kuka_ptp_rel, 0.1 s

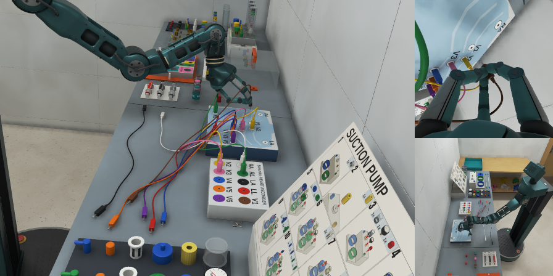R joints -5 46 72 -12 -112 14, 711 -17 121, 70 -29 -65, 67 -5 74, 1, tips 0 0 148, 11 7 152, -11 7 151. Torso joints 628. Base. Camera 242 -1289 705, 23 85 -48, 97 -22 9

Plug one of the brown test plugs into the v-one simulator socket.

PTP_REL {A1 0.66, A2 1.83, A3 -4.44, A4 1.18, A5 0.80, A6 -0.63}
GRIP(11.7)
